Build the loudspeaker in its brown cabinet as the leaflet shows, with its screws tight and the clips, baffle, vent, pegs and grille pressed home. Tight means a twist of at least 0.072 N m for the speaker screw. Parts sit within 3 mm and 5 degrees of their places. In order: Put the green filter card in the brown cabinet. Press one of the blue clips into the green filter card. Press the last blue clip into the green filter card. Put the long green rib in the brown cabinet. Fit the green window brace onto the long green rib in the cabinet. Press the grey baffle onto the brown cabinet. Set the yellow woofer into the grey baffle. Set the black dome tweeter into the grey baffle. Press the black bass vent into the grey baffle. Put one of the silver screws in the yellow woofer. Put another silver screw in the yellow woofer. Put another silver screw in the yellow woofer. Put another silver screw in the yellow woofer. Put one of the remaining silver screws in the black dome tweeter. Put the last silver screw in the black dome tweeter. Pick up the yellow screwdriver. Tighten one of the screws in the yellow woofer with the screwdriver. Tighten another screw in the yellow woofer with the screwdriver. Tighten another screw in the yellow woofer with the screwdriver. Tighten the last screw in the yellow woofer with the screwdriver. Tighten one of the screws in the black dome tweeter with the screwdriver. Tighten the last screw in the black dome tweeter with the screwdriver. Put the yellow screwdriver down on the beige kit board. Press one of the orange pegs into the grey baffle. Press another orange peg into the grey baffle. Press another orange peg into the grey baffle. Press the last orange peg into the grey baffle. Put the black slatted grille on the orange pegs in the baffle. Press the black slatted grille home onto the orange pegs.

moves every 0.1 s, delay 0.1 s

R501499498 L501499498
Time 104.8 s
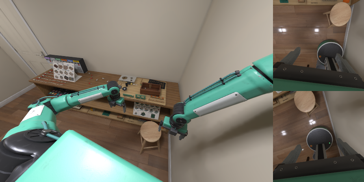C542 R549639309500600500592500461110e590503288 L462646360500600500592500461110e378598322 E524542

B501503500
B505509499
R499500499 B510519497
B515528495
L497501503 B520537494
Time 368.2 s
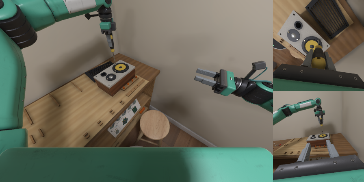C551 R567567334413500549549499587048e662563227 L456567406500600501505499600033e410517325 E500550

L499501498500559500500e498508503
L499501498500559499500
L499501498500559500500
L499501499500559500500e500508503
L498501499500559500500
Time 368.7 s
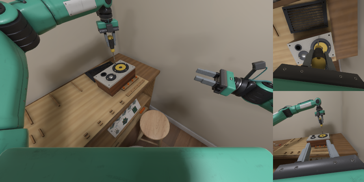C551 R567567334413500549549499587048e662563227 L456567405500600501592499538033e408521326 E500550

L498501498500559499500e499505502
L498501498500559499500
L498501499500558500500
L499501499500559500500e500509503
L498501499500559500500
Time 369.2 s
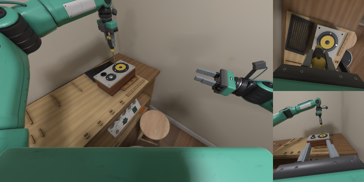C551 R567567334413500549549499587048e662563227 L456567405500600501580500440033e407524326 E500550

L498501498500559500500e500505502
L498501499500558500500
L498501499500559500500
L498501499500559500500e501506503
L498501500500559500500
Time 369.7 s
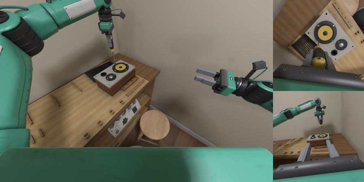C551 R567567334413500549549499587048e662563227 L456567405500600501488501401033e406526327 E500550

L498501500500559500500e502505502
L498501500500559500500
L498501500500558500500
L498501500500558500500e502504502
L499501500500555500500
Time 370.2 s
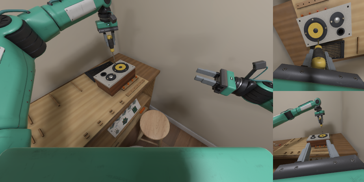C551 R567567334413500549549499587048e662563227 L455567405500600501413501451033e406529328 E500550

L499500499500536500500
hold
hold
hold
L499498499500494500500
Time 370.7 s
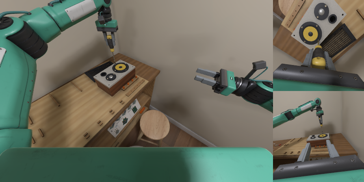C551 R567567334413500549549499587048e662563227 L455567405501600501401500512033e407529328 E500550

L499496499500484500500
L499495498500467500500e503496500
L499496498501453500500e501493498
L499498497501446500500e501495499
L499499498500444500500
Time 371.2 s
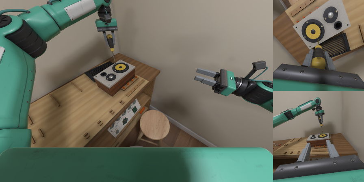C551 R567567333413500549549499587048e662563226 L456566405500600501405501469033e407528327 E500550

L499499498500444499500e502497500
L499499498500444500500
L499499498500444500500
L500499498500444500500e504497500
L500499499500443500500
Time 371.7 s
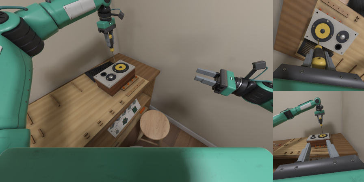C551 R567567333413500549549499587048e662563226 L456566405500600501476501403033e407526327 E500550

L500498499500443500500e504495499
L500499499500444500500
L500499499501444500500e503496499
L500499499501444499500
L499498499501444499500e503494499
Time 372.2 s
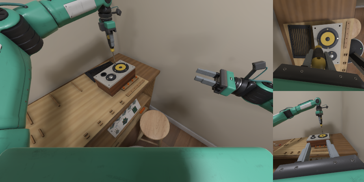C551 R567567333413500549549499587048e662563226 L456567405500600501570501429033e407524326 E500550

L499499499500444500500
L499499499500444500500
L499499500500443499500e505495500
L499500500500443499500
L499500499500444500500
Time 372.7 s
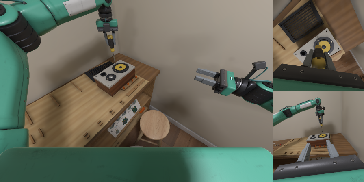C551 R567567333413500549549499587048e662563226 L456566405501600501598499522033e408521325 E500550

L499501499500444500500e505496500
L498500500501444500500
L498500499501444500500e505494500
L498501499501444500500
L498502499500451500500
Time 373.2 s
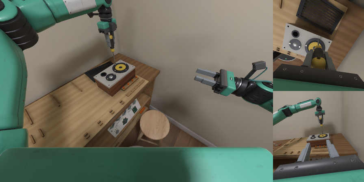C551 R567567334413500549549499587048e662563227 L456567405501600501533499595033e410518325 E500550

L499501499500489500500e503500501
L499501499500531500500
L500501499500554500500e501507503
L499501499500558500500
L500501498500558500500
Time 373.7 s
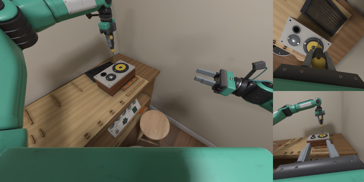C551 R567567334413500549549499587048e662563227 L456567406500600501534499594033e410518325 E500550

L499501498500559500500e499507502
L499501498500559500500
L499501498500558499500
L499501499500558500500e499508503
L498501499500559499500
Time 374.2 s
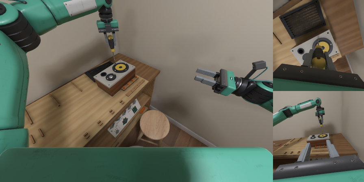C551 R567567334413500549549499587048e662563227 L456567405500600501598500518033e408522326 E500550

L498501498500559499500e499506503
L498501498500558499500
L498501498500558500500
L498501499500559500500e501506503
L498501499500559500500
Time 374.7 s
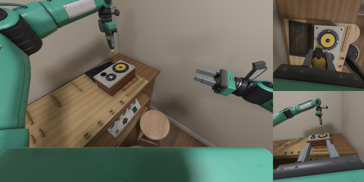C551 R567567334413500549549499587048e662563227 L456567405500600501566501425033e407525326 E500550

L498501499500559500500
L498501499500558500500e501506502
L498501499500558500500
L498501499500559500500
L498501500500559500500e502505503
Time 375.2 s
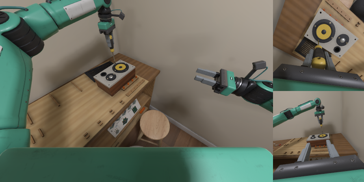C551 R567567334413500549549499587048e662563227 L456567405500600501468501405033e406527327 E500550

L498501500499559500500
L499501500500558500500
L499501500500558500500e502505502
L498501500500555500500
L498501499500535500500
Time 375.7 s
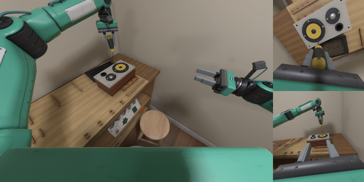C551 R567567334413500549549499587048e662563227 L456567405500600501402500480033e407529328 E500550

L498501499500514500500
hold
hold
L499498499500493500500
L499496499500484500500
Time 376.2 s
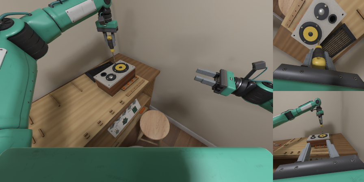C551 R567567334413500549549499587048e662563227 L455568405501600501401500512033e406530328 E500550

L498495498500468500500e503495499
L499496497501453500500e502494499
L499498497501445500500e501495499
L499499498500444500500
L499499499500444499500
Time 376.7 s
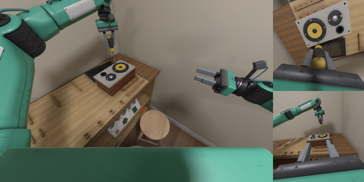C551 R567567333413500549549499587048e662563226 L456566405500600501409501460033e406527327 E500550

L500499498500444499500e503496500
L500499498500444500500
L500498498500444500500
L500499498500444500500e503496499
L499500499500443500500
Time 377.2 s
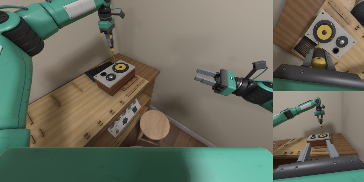C551 R567567333413500549549499587048e662563226 L456566405501600501496501400033e407526327 E500550

L499499499500443500500
L500499499500444500500e504496499
L500498499501444500500
L500498499501444500500e504494499
L499499499500444499500
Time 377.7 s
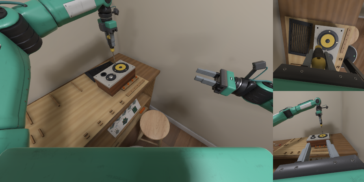C551 R567567333413500549549499587048e662563226 L456567405500600501577500436033e408523326 E500550

L499499500500444499500e505495500
L499500500500444500500
L499499500500444500500
L499500499500444500500e504496498
L498501499501444500500
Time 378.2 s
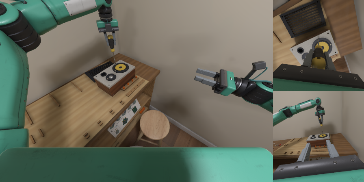C551 R567567334413500549549499587048e662563226 L456567405500600501591499541033e409521326 E500550

L498501499501444500500
L498500500501443500500e504495499
L498501500500443500500
L498502499500451500500e505495499
L499501499501490500500
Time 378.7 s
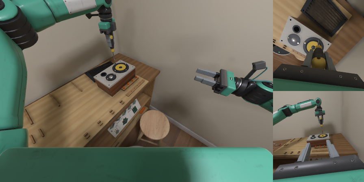C551 R567567334413500549549499587048e662563227 L456567406501600501512499599033e410518325 E500550

L500501499501531500500
L500501499500554500500e500508503
L499501499500559500500
L499501498500559500500
L499501498500559500500e498508502
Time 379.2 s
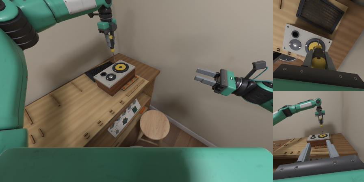C551 R567567334413500549549499587048e662563227 L456567405500600501553499585033e410519325 E500550

L499501498500559500500
L499501498500559500500e499506502
L499501498500559500500
L498501498500559499500
L498501499500558499500e499507502
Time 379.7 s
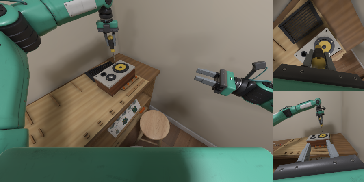C551 R567567334413500549549499587048e662563227 L456568405500600501600500508033e408522326 E500550

L498501499500559500500
L499501498500559500500
L498501499500559500500e499507502
L498501499500559500500
L498501499500559500500e501504502
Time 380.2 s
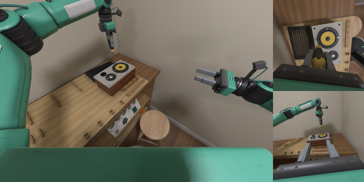C551 R567567334413500549549499587048e662563227 L456567405500600501558501418033e407525327 E500550

L498501499500559500500
L498501499500559500500
L498501499500559500500e501506502
L498501499500559500500
L498501500500559500500
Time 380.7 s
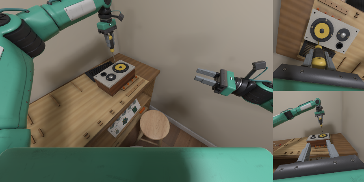C551 R567567334413500549549499587048e662563227 L456567405500600501449501414033e406527327 E500550

L498501500500558500500e502505503
L499501500500558500500
L499501500500555500500
L499501500500536500500
hold
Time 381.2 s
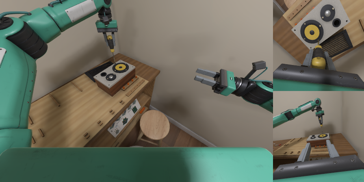C551 R567567334413500549549499587048e662563227 L456568405500600501400500499033e407530328 E500550

hold
L498501499500501500500
hold
hold
L499498499500494500500e503497500
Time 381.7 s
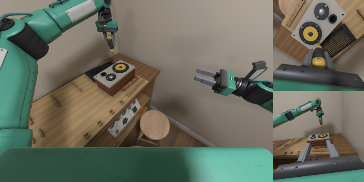C551 R567567334413500549549499587048e662563227 L455568405501600501401501512033e406530328 E500550

L499496498500484500500
L499495498501468500500
L499497497501453500500e501495499
L499498498500446500500
L499498498500444500500
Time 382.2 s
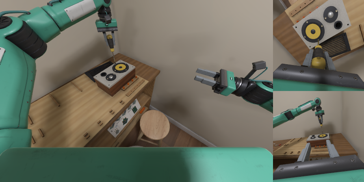C551 R567567333413500549549499587048e662563226 L456567405501600501405501469033e406528327 E500550

L499499498500444500500e503496500
L499499498500444500500
L499498498500444500500
L500499498500443499500e503497500
L500500499501443500500
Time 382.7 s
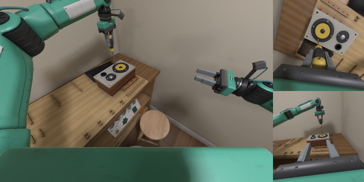C551 R567567333413500549549499587048e662563226 L456567405500600501466501406033e407527327 E500550

L500499499500444500500
L500498498500444500500e504495500
L500499499500444500500
L500499499501444500500e504494499
L500500499501444499500
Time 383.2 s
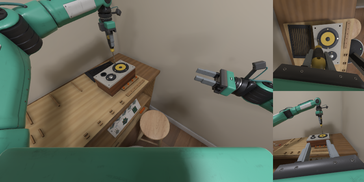C551 R567567333413500549549499587048e662563226 L456567405500600501563500422033e407524326 E500550

L499498499500444499500
L499499500500444499500e505495500
L499499500500444500500
L499499499500444500500
L498500499500443500500e505496500
